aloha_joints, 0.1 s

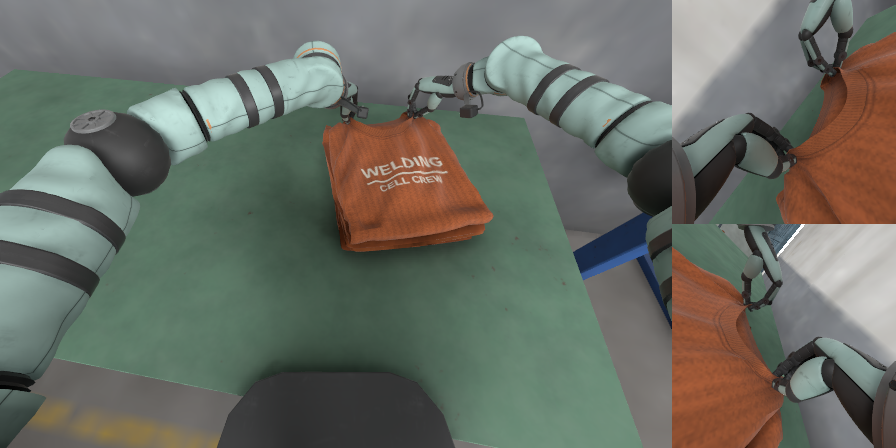R joints 87 51 -71 55 134 -47 -30, 730 -187 95, 17 19 -97, 65 72 25, 0, tips 13 37 102, 18 46 105, 3 43 103. L joints 96 26 -73 60 71 -58 60, 712 -28 94, 15 -6 -99, -92 35 -17, 0, tips 14 -37 102, 18 -46 105, 3 -45 104. Torso joints 170. Base. Head 0 45. Camera 188 -1 470, 53 0 -85, 0 -100 0
[1.674, 0.455, -1.269, 1.046, 1.242, -1.017, 1.056, 0.00, 0.014, -0.037, 0.102, 0.018, -0.046, 0.105, 0.003, -0.045, 0.104, 1.521, 0.892, -1.240, 0.951, 2.340, -0.827, -0.529, 0.00, 0.013, 0.037, 0.102, 0.018, 0.046, 0.105, 0.003, 0.043, 0.103, 0.170, 0.000, 0.000, 0.000, 0.001, 0.786]

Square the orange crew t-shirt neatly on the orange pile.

[1.680, 0.448, -1.266, 1.029, 1.262, -1.027, 1.040, 0.00, 0.015, -0.046, 0.098, 0.017, -0.037, 0.101, 0.004, -0.042, 0.103, 1.554, 0.874, -1.273, 0.920, 2.318, -0.841, -0.477, 0.00, 0.014, 0.047, 0.098, 0.017, 0.036, 0.101, 0.004, 0.042, 0.102, 0.170, 0.000, 0.000, 0.000, 0.001, 0.784]
